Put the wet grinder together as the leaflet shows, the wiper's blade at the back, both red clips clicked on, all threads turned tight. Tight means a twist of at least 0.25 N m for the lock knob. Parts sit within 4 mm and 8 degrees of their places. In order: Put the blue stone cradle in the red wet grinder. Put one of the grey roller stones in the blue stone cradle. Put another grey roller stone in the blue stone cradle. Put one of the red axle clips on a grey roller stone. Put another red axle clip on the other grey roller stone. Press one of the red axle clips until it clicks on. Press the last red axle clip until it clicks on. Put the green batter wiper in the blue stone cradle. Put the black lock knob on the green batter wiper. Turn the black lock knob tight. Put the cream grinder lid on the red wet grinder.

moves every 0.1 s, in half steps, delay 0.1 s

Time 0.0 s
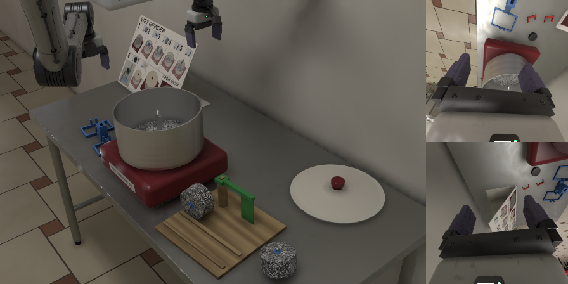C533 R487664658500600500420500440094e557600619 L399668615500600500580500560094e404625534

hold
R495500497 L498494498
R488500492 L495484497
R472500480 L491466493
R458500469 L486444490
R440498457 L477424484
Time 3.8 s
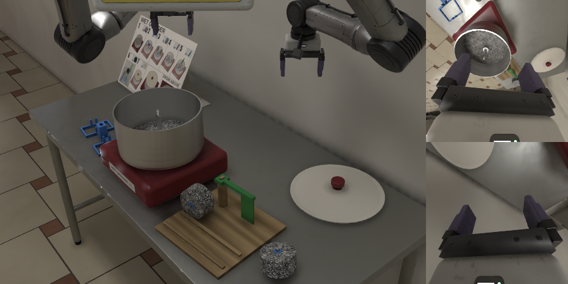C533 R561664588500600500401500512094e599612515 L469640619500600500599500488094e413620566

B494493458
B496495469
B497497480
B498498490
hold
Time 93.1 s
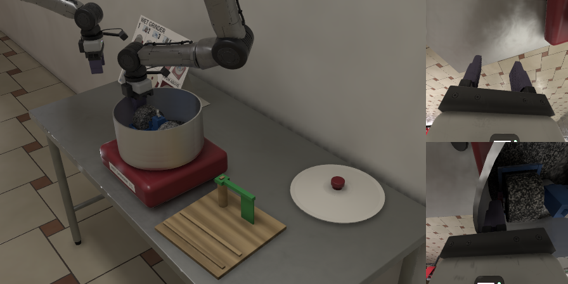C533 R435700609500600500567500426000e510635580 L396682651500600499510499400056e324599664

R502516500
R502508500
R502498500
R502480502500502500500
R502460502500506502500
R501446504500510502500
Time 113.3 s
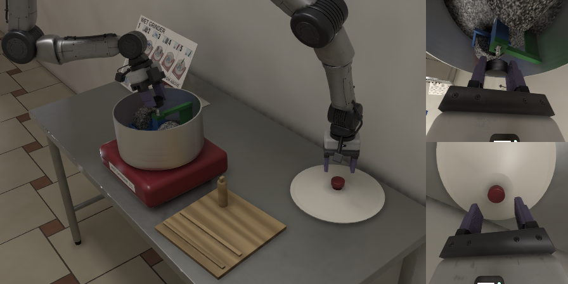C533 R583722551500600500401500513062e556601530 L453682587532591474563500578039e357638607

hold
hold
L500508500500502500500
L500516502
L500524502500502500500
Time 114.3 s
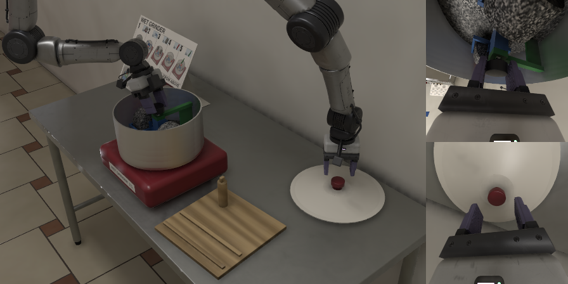C533 R583724551501600500401501513062e555603531 L452688587531591474564500577039e357638607

R502500500
hold
L502504502500500500511
hold
hold
hold
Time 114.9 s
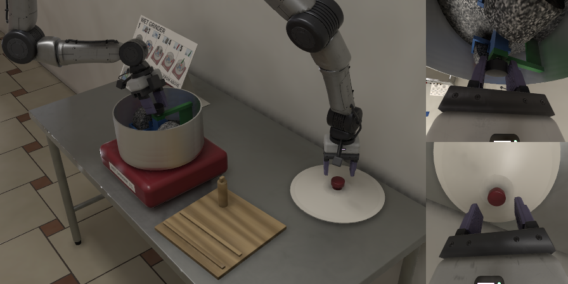C533 R583724550500600500401501513062e555603531 L452688587531591474564500577042e357638607

hold
hold
hold
L500500500502500502500
L500500500505500505500
L500500498508500509500
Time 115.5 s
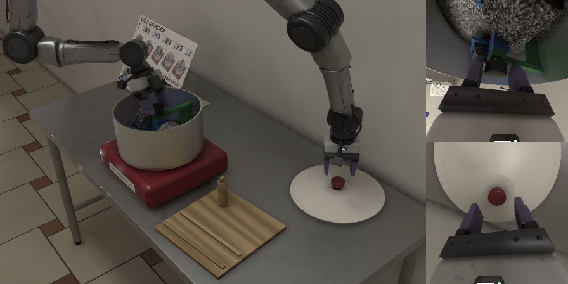C533 R583724551501600500401501513062e555603531 L453688587531592474564500577050e357639607

L500500498510500512500
L498502500515500518500e527506493
L500502500520500523500
R500500500 L500502502520500525500
L500500500520500523500
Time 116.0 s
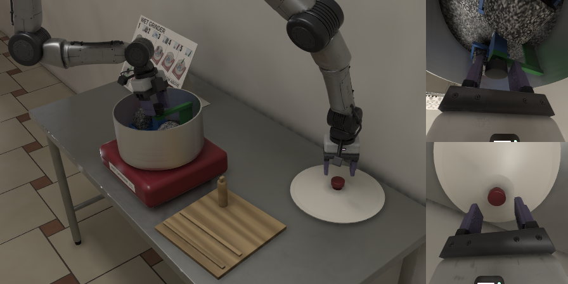C533 R583724551501600500401501513062e555603531 L452689587518597485564500577050e363640605

L498500500517500519500
L500500500513500516500
L500500500510500512500
L500500502508500509500
hold
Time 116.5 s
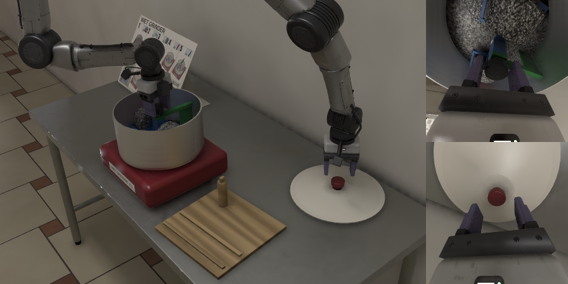C533 R583724551501600500401501513062e555603531 L452689587502600498564500577050e371641601

hold
hold
L500502498500488500500
L500502500500476500494
L500500498500472500500e494492450
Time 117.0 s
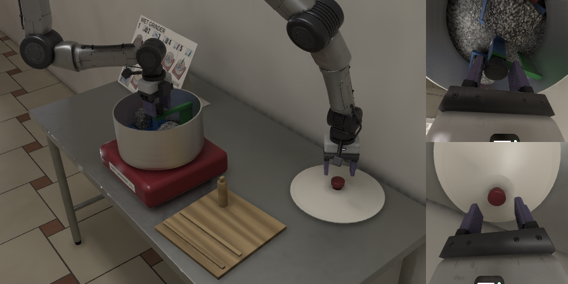C533 R583724551501600500401501513062e555603530 L452689588500600500563500577050e372640600

L500500500500476500500e494490442
L500500498500484500500
L500500500500494500494
hold
L500500502500500500494
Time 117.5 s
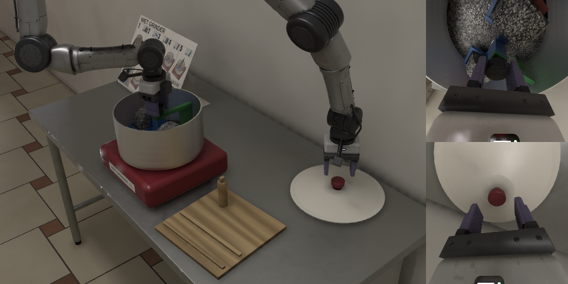C533 R583724550501600500401501513062e555603531 L452689587500600500547500588040e371639591

hold
hold
L500500502500534500500
L500500502502570500500
L500500502500596500500e509510578
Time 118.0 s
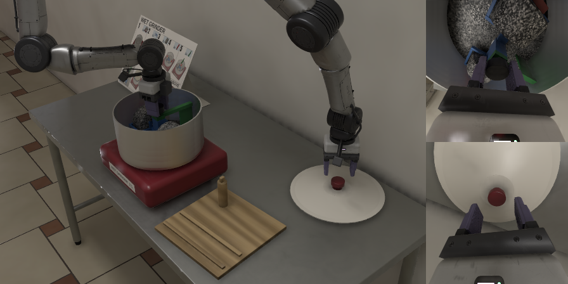C533 R583724550501600500401501513062e555603531 L452689587500600500554500584039e371639593

L500500502500608500500
L501500504500612500500e522504594
L503500504500614500500
L503498504500614500500e533496590
L503498504500614500500
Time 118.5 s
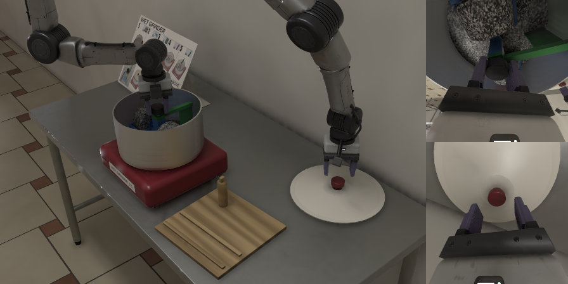C533 R583724550501600500401501513062e555603531 L452689587500600500600500507039e375641613

L503498504500614498500e543488584
L503498504500614498500
L505498503500614500500
L505498503500614498500e557474572
L505498503500614498500
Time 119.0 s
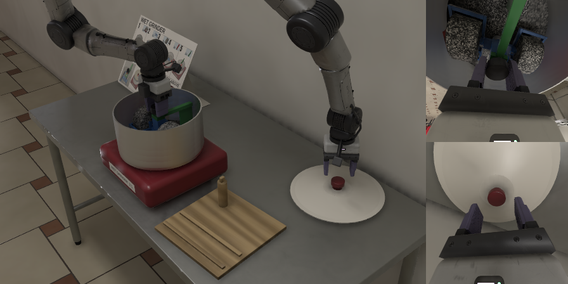C533 R583724550501600500401501513062e555603530 L452689587499600500559500419039e385638634

L504498501500614498500
L504498501500614498500e567462558
L506498501500614500500
L506498501500614500500
L504498499500614500500
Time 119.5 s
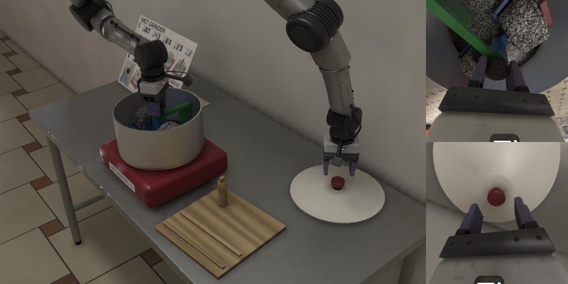C533 R583724551500600500401501513062e555603531 L452689587500600500463500407039e401629649

L504498499498616500500e579448535
L504498499498616500500e565456525
L504498499500614500500e537476512
L504498499500614500500e513492504
L502498500500614500500e504496501
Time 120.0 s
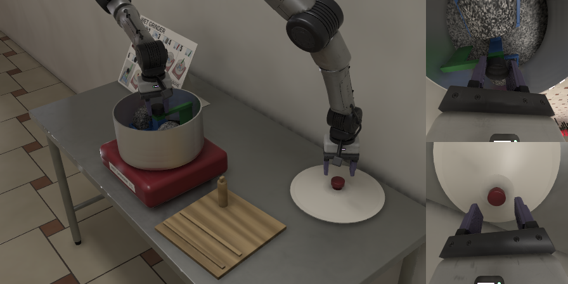C533 R583724551501600500401501513062e555603531 L452689588500600500404500473039e416619657

L502498500500614500500e498502498
L502498500500614500500e496502499
L502498500500612500500e500500500
L502498500500612500500e504498499
L500498500500614500500e504498501
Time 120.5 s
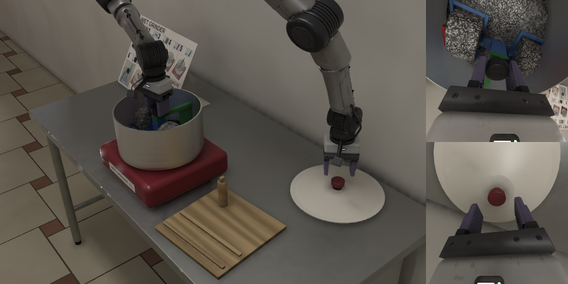C533 R583724550501600500401501513062e555603531 L452689587500600500434500575039e416619657

L500498500500614500500e502498502
L500498500500610500510e502498500
L500498502500592500508e498502500
L500498502500570500500e498500500
L500496502500540500500
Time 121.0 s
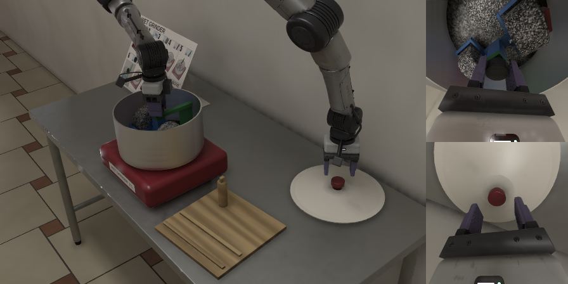C533 R583724550501600500401501513062e555603531 L452689587500600500523500597039e416619657

L500498502500510500500
L500500500500468500500
L498500498500432500500
L498500498500406500500
L500500500500394500500e429548465
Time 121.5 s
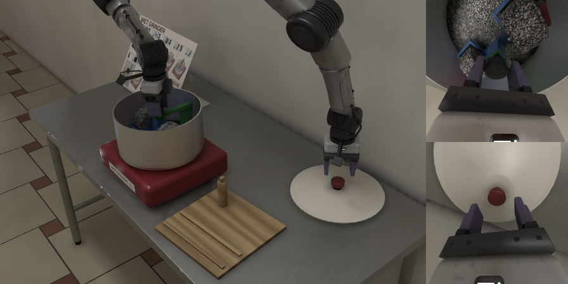C533 R583724551501600500401501513062e555603531 L452689587500600500518500598047e412621656

L500500500500390500500
L500502500500388500500
L500502500502388500500
L500500500502388500500
L500500498500388500500
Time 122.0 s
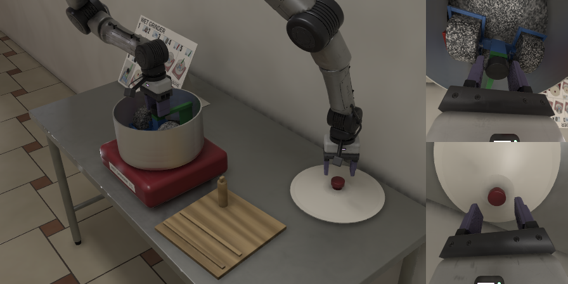C533 R583724551501600500401501513062e555603531 L453689587500600500428500569047e395632645

L500500500500386500500
L500500500500388500500
L500500500502388500500
L500500498502388500500
L500500498500388500500
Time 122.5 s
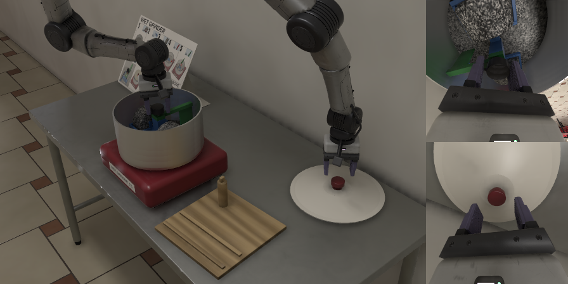C533 R583724551501600500401501513062e555603531 L453689587500600500403500475047e381639627

L500500500500388500500
L500500500502388500500
L500500500502388500500
L500500498500388500500
L502500500500388500500
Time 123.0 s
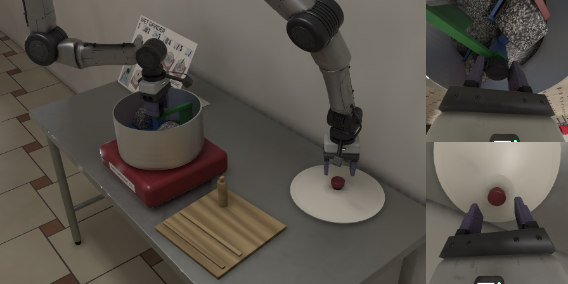C533 R583724551501600500401501513062e555603531 L452689587500600500470500405047e373641605

L502500500502388500500
L502500500502388500500
L500498498502388500500
L500498500500388500500
L502500500500388500500e514470414
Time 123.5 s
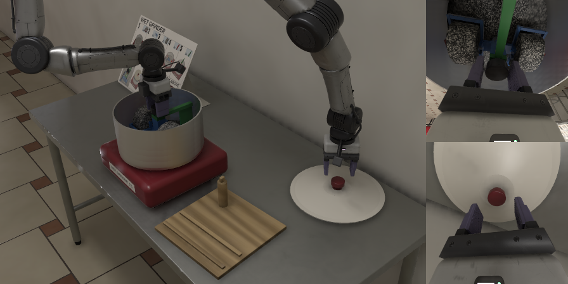C533 R583724551501600500401501513062e555603531 L452689587500600500565500424047e371637581

L502500500502388500500e518470426
L500500500502388500500e519468432
L500498500502388500500e518472448
L500498500500388500500e509486472
L500500500500388500500e504494489
